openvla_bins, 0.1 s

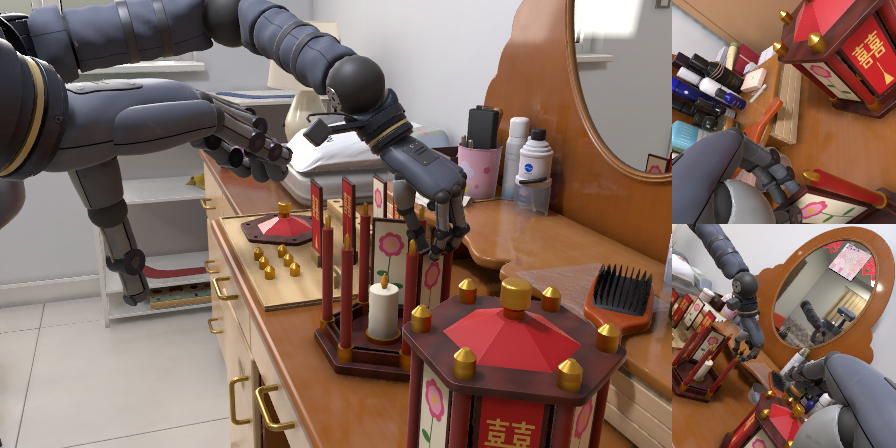R -95 -2 436, 30 69 66, 53 -69 49, 96, tips 15 -12 123, 21 106 124, 4 106 125, -13 107 122, -28 104 102. L 119 28 821, 13 89 43, -76 -19 62, 7, tips 15 -35 124, 24 -57 125, 6 -58 125, -10 -43 56, -22 -42 51. Base. Camera 462, 1 -95 -32

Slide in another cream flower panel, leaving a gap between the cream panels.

128 128 128 128 128 128 255 128 128 128 128 128 128 128 128 128 128 128 128 128 128 128 128 117 127 128 125 127 58 128 130 128 128 126 128 128 126 128 128 129 131 128 129 130 128 128 128
